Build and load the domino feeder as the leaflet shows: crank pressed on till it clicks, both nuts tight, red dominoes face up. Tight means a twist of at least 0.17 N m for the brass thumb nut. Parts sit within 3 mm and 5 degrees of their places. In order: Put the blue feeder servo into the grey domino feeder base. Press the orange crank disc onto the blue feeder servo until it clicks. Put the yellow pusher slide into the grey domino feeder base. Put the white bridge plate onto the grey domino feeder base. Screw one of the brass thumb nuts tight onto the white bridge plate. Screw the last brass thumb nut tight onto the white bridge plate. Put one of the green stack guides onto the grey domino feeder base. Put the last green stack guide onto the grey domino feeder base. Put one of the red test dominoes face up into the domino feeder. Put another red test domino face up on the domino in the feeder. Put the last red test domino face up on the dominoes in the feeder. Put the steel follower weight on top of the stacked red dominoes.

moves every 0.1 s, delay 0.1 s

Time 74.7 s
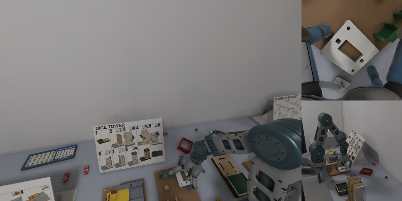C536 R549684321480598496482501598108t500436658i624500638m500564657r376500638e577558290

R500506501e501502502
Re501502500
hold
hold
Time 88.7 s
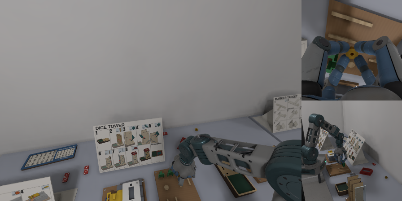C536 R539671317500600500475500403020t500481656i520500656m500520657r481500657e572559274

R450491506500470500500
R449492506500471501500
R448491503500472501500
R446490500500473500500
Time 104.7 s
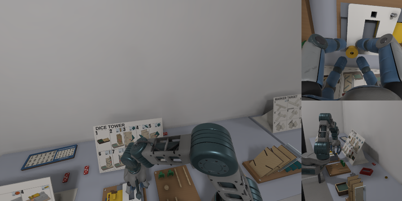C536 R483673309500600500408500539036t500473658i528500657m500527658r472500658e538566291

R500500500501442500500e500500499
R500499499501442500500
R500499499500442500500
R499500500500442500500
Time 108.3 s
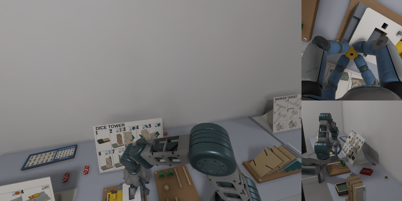C536 R482674309500600500403500525020t500480656i520500656m500519656r480500657e537566291

R501499501499556500500
R500499501499556500500
R501499501500557500500
R501499501500557500500e504503497
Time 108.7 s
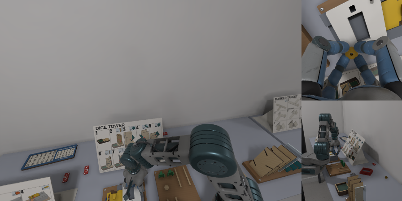C536 R482674309500600500454500589020t500480656i520500656m500519656r480500657e538566290

R501499500500557500500
R501499500500557501500r510500495
R500499500500556500500
R500499500500556500500
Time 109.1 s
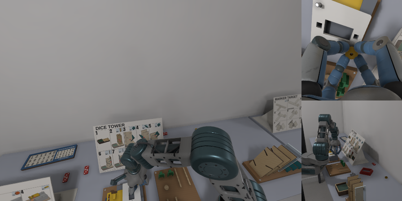C536 R482674309500600500537500593020t500480656i520500656m500519656r480500657e539568289

R501499500500556500500
R501499500500557501500
R500499500500555500500e503504496
R500499500500546500500
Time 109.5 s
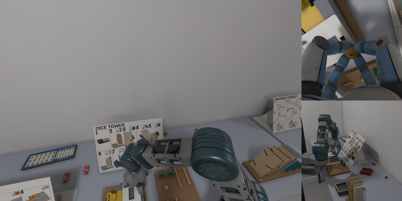C536 R483674309500600500594500535020t500480656i519500656m500519656r480500657e539568289

R500499500500534500500
R500499500500519500500
hold
hold
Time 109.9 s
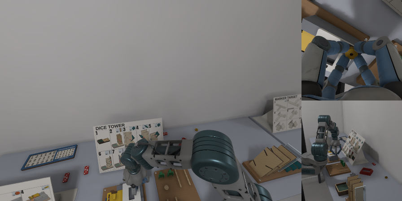C536 R482674309500600500600500493020t500480656i519500656m500519656r480500657e539570288

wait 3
R500498500
hold
hold
Rt500503499i494500497m500494497r505500498
Rt500499500i499500500m500500501r499500500
R500498500t500498500i502500500m500502500r498500500
R500498500500498500500t500496500i504500500m500504500r496500500
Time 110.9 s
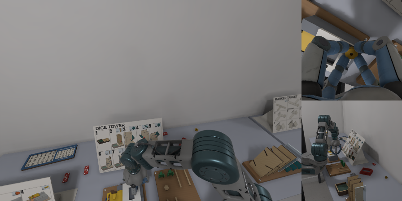C536 R482674309500600500600500494022t500479656i520500656m500520657r479500657e539570288

R500498500500490500500m500503499
R500499500500482500500t500498500i503500500
R501499500500470500500t500498500i503500500m500503500r497500500
R501500500500458500500t500498501i503500501m500503501
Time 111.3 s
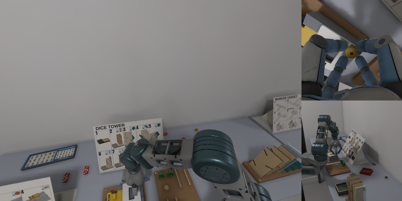C536 R482673309500600500600500508029t500476656i524500656m500524657r476500657e539569288

R500500500500449500500t500497501i503500501m500503501r498500500
R500500500500445500500
R500500500500443500500r499500500e501499500
R500499500500442500500
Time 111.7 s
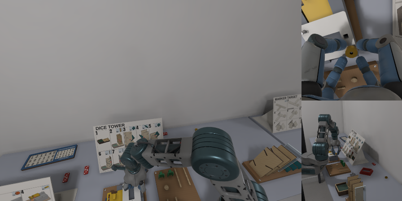C536 R482673309500600500570500571035t500473657i527500657m500527657r473500657e539568289

R500499500500442500500
R500500500500442500500
R500501500500442500500
R500500500500442500500
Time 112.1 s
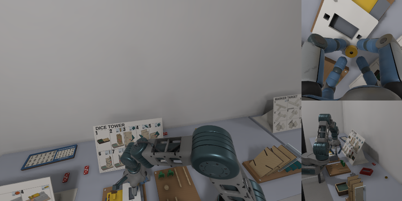C536 R482673309500600500492500600035t500473657i527500657m500527657r473500657e539567290

R500499500500442500500
R500500500500443500500
R500500500500443500500e500500500
R500500500501442500500
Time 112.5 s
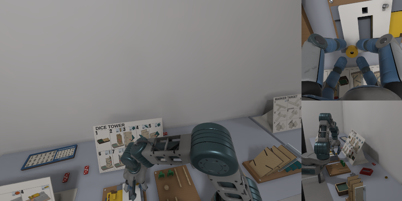C536 R482673309500600500419500558035t500473657i527500657m500527657r473500657e538565291

R501499500501442500500
R500500500500442500500
R500500500500442499500
R500500499500442500500
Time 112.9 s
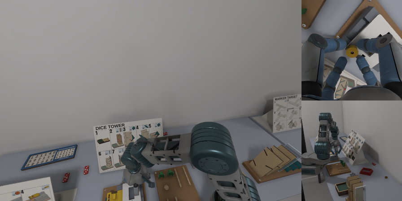C536 R483673309499600500403499476035t500473657i527500657m500527657r473500657e538565291

R500500500500443500500
R500500500501443500500e501501498
R500499500501442500500
R500499500500442500500
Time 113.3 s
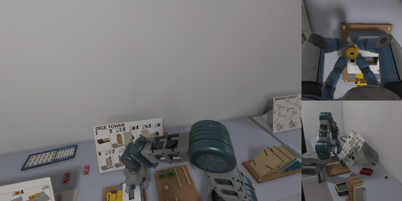C536 R482673309500600500455500411035t500473657i527500657m500527657r473500657e538564291

R500500500500442500500
R500501500500444500500
R500501499501453500500
R500501500500465500500
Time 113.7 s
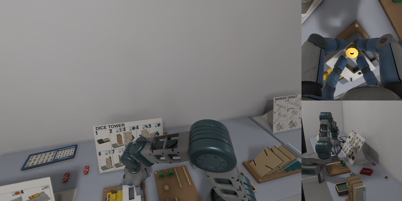C536 R482673309500600500538500407035t500473657i527500657m500527657r473500657e537564292

R500501500500481500500
R501500500
R500500500500499500500
R500500500500500500500
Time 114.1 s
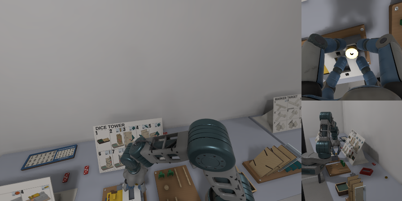C536 R482673309500600500566500425035t500473657i527500657m500527657r473500657e536563292

Rt500505500i495500500m500494500r505500500
Rt500503500i499500500m500498500r501500500
Rt500504499i494500498m500493498r506500498
R500500500500502500500t500504500i496500500m500495500r504500500
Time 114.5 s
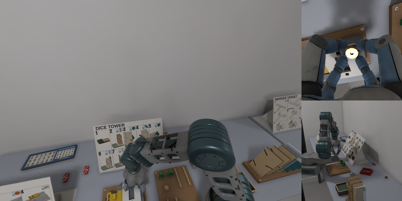C536 R482673309500600500566500425029t500476657i525500657m500524658r475500657e536563292

R500500500500504500500
R500500500500513500500t500503501i497500501m500502501r502500501
R500500500500524500500t500499501i501500501m500502500r501500501
R500500500500538500500t500503498i496500498m500493497r504500498
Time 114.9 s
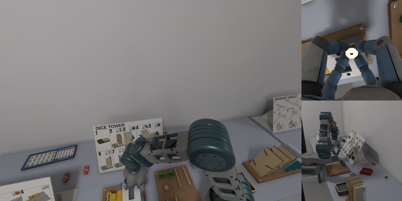C536 R482673309500600500559500419024t500479658i521500657m500522658r478500657e536563292

R500500500500550500500t500506497i491500495m500487495r509500496e502503498
R500500500500555500500t500509495i487500493m500484493r512500493
R500499500500556500500t500507496i488500494m500486494r511500494
R500500501500557500500m500487494
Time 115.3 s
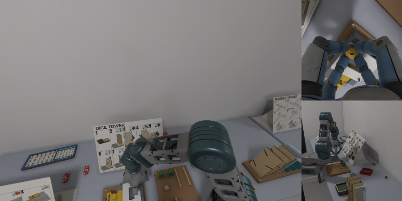C536 R482673309500600500495500400020t500480657i520500656m500520657r480500657e537564291

R500499501500557500500t500507497
R500499500500556500500r510500495
R500499500500556500500e502503498
R500499501500557500500
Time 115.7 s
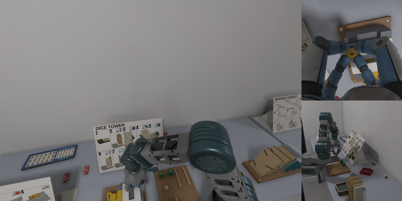C536 R482674309500600500422500437020t500480656i520500656m500520657r480500656e537565291

R500499501500557500500
R500500500500556500500
R500499500500556501500
R500499500500557501500
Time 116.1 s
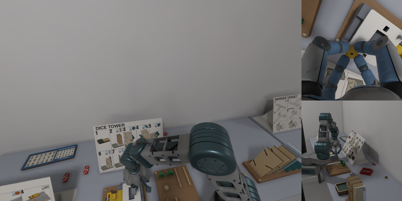C536 R482674309500600500401500516020t500480656i520500656m500519657r480500656e537565291

R500499501499557500500e502504499
R500499501499556500500
R500500500500556500500
R500500500500557500500
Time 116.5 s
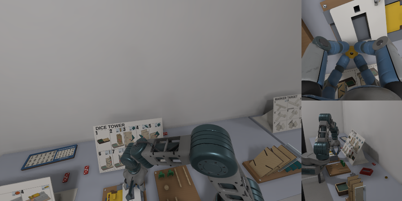C536 R482673309500600500446500584020t500480656i520500656m500519657r480500656e538567290

R500499500500557500500
R500499500500556500500e503504497
R500500500500556500500
R500499500500556500500
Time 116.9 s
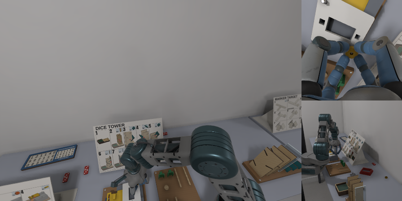C536 R482673309500600500527500596020t500480656i520500656m500519657r480500656e539567289

R500500500500556500500
R500500500500557501500i489499495m500486493r510499495
R500499500500555501500
R500499500500546500500
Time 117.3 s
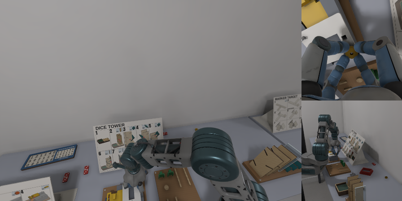C536 R482673309500600500590500544020t500480656i520500656m500519657r480500656e539568289

R500500500500534500500i490499495r510499496
R500500500500519500500i490499495r510499496
Ri490499495r510499496
Ri490499495r510499495
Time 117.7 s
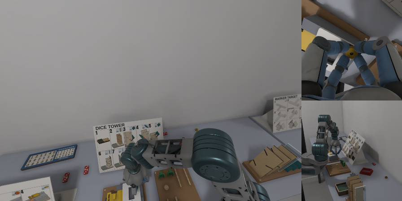C536 R482673309500600500600500493020t500480656i520500656m500519657r480500656e539569289

R500499500500500500500i490499495r510499495
Ri490499495r510499495
Rt500505498i492499497m500489495r508499497
Rt500502499i497500499m500496498r503500499
Rt500499500i501500500m500501500r499500500
R500499500500499500500t500497500i503500500m500503500r497500500
R500499500500497500500t500495500i505500500m500504500r495500500
R500499500500491500500e501502498
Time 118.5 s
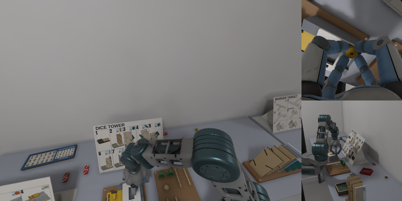C536 R482673309500600500600500493024t500478657i521500657m500521657r478500657e539568289

R501499500500482500500m500504500
R501499500500469500500t500498500i502500500m500504500r498500500
R500500501500458500500i502500500
R499500500500450500500r498500500
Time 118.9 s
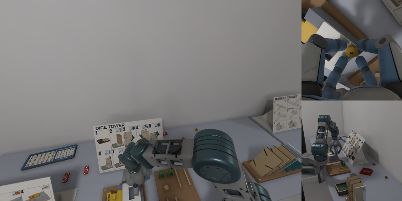C536 R482673309500600500598500520032t500474657i525500657m500526657r474500657e539569288

R500500499500445500500t500499501r499500501
R500500500500442500500i501500501
R500500501500442500500
R500500500500442500500e500499500
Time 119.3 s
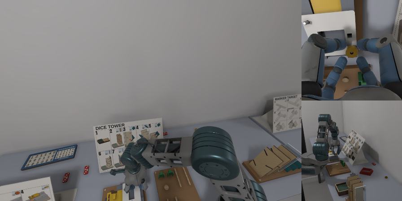C536 R482673309500600500554500584036t500473657i527500657m500527657r473500657e539567289

R500499500500442500500
R501499500500442500500
R500500500500442500500
R500500500500442500500
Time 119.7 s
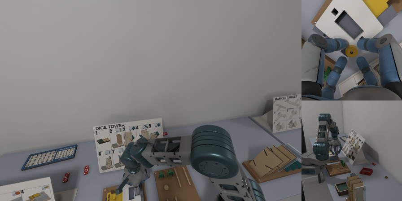C536 R482673309500600500471500596036t500473658i528500658m500527657r473500658e538567290

R500500500500442500500
R500500500500442500500
R500500500500442500500e500500500
R500500500501442500500
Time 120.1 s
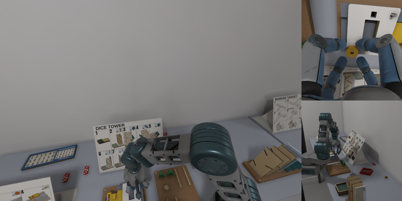C536 R482673309500600499408500539036t500473658i528500658m500527657r473500658e538565291

R500499499501442500500
R500499500500442500500
R500500500500442500500
R501500500500442500500
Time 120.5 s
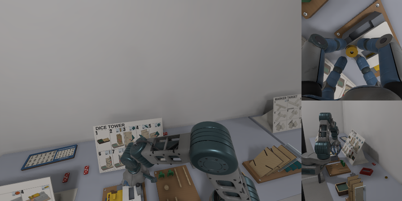C536 R482673309500600500411500455036t500473658i528500658m500527657r473500658e538565291

R500500499501442500500
R499500500501442500500e501501498
R500500500500442500500
R501500500500442500500
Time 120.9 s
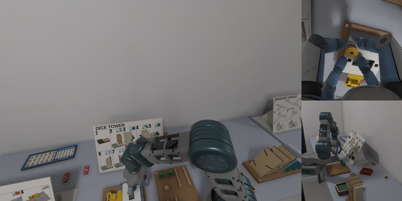C536 R482673309500600500476500403036t500473658i528500658m500527657r473500658e538564291

R500500500500444500500
R500501500501453500500
R500501500501465500500
R500501500500481500500
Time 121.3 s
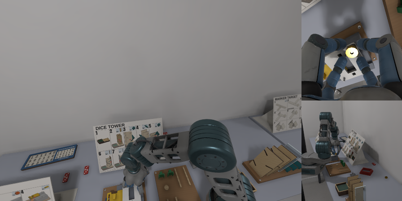C536 R482673309500600500553500415036t500473658i528500658m500527657r473500658e537563292

hold
R501500500500499500500
hold
hold
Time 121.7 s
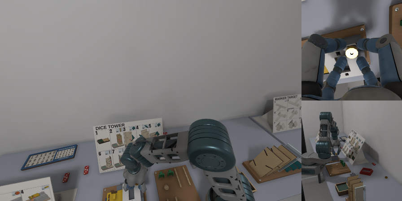C536 R482673309500600500567500426036t500473658i528500658m500527657r473500658e537563292

hold
hold
hold
R500501500
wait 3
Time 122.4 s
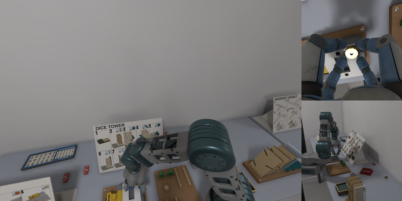C536 R482673309500600500567500426036t500473658i528500658m500527657r473500658e537563292

Rt500511500i489500500m500489500r511500500
Rt500504499i494500498m500495499r506500498
R500500500500502500500t500504500i495500500m500497500r505500500
R500500500500504500500t500502499i498500499m500498499r503500499
R500499500500510500500t500508497i489500496m500489496r512500495
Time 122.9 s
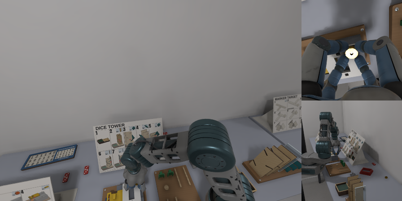C536 R482674309500600500566500425025t500478657i521500657m500522657r478500658e536563292

R500500500500520500500t500513494i481500491m500481491r520500490
R500500500500536500500t500513494i481500490m500481491r520500490
R500499500500550500500t500510495i484500492m500485492r517500491
R500499500500556500500t500511494i482500490m500483491r519500490e502503498
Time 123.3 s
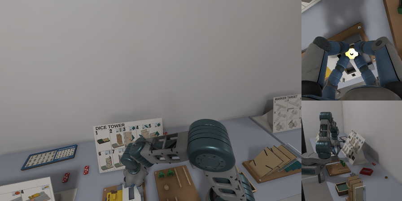C536 R482674309500600500540500408020t500481657i519500657m500520657r480500657e536564292

R500499500500557500500t500513494i480500489m500480490r521500489
R500499500500558500500t500513493i479500488m500479489r522500488
R500499500500558500500
R500499500500558500500
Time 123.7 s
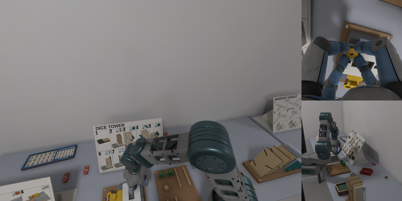C536 R482674309500600500458500409019t500481656i519500657m500520657r481500657e537564291

R500499501500557500500
R500499501500557500500e503503498
R500499501500558500500
R500499501500558500500
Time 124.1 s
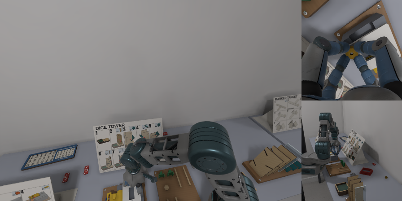C536 R483674309500600500404500472019t500481656i519500657m500519657r481500657e537565291

R500499501500558500500
R500499501500558501500
R500499501500557501500
R500499501500557500500e503503497
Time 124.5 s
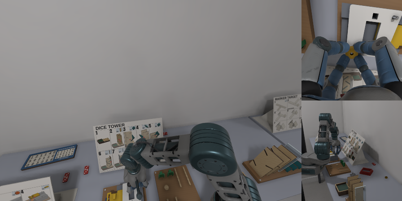C536 R482674309500600500417500555019t500481656i519500657m500519656r481500657e538566291

R500499501500558500500
R501499501500558500500
R501499501499558500500
R501499501500558501500
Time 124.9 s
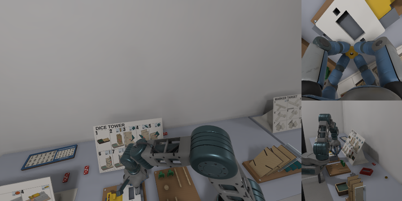C536 R482674309500600500487500599019t500481656i519500657m500519656r481500657e538567290

R501499501500556500500
R501498501500547500500
R501498501500537500500e503503497
R501498500500528500500
